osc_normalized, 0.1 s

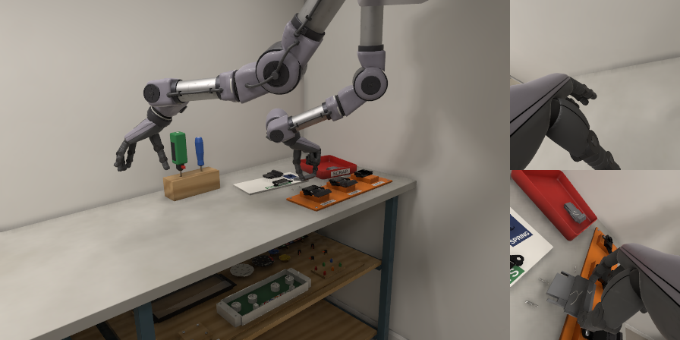R 202 -364 868, -17 14 -98, -75 -66 3, 30, tips 16 14 124, 23 73 125, 5 45 63, -12 43 56, -28 40 51. L 623 6 996, 0 0 -100, -100 0 0, 96, tips 15 12 123, 26 -105 124, 5 -106 125, -16 -106 122, -40 -102 103. Base. Camera 114 1005 1298, 19 -94 -29, -98 -19 -3

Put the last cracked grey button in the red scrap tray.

[-0.028, -0.125, 0.008, -0.010, -0.011, -0.014, 0.69, 0.000, 0.000, 0.000, 0.000, 0.000, 0.000, 0.000, 0.000, 0.000, 0.000, 0.000, 0.000, 0.000, 0.000, 0.000, 0.000, 0.000, 0.000, 0.000, 0.000, 0.000, -1.00, 0.000, 0.000, 0.000, 0.000, 0.000, 0.000, 0.000, 0.000, 0.000, 0.000, 0.000, 0.000, 0.000, 0.000, 0.000, 0.000, 0.000, 0.000]
